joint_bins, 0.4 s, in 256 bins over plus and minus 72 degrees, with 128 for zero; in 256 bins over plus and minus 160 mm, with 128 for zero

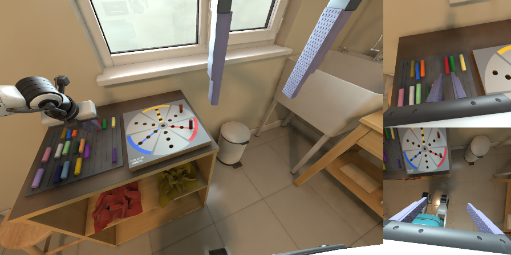R joints 148 35 -108 102 -42 98 -117, 342 -147 324, 0 0 -100, 0 -100 0, 128. L joints 103 52 -113 98 -110 63 -114, 599 317 49, 47 11 -88, 23 -97 0, 24. Torso joints 259. Base. Camera 150 -12 451, 70 -10 -71, -15 -99 0

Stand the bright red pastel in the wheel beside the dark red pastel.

128 128 128 128 128 128 128 255 123 117 132 102 157 138 102 49 128 128 128 128
